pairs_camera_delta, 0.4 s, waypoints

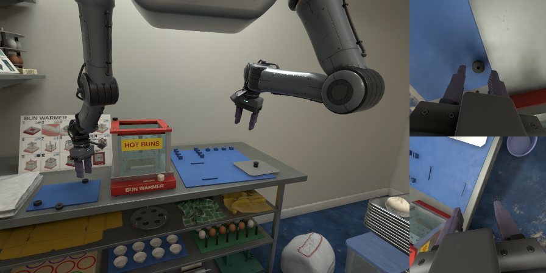R 163 -54 907, -8 83 56, 76 41 -50, 56. L -538 162 988, -5 97 24, 16 -23 96, 42. Base. Camera 482, 5 -97 -25

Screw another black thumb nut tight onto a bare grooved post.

R: position x=+0 y=-1 z=+0 rotation rx=+0.4 ry=+0.2 rz=+0.2 | L: position x=-2 y=+33 z=+9 rotation rx=+0.3 ry=+0.1 rz=+0.3 grip=-40 | base forward=+0 left=+0 turn_left=+0.0
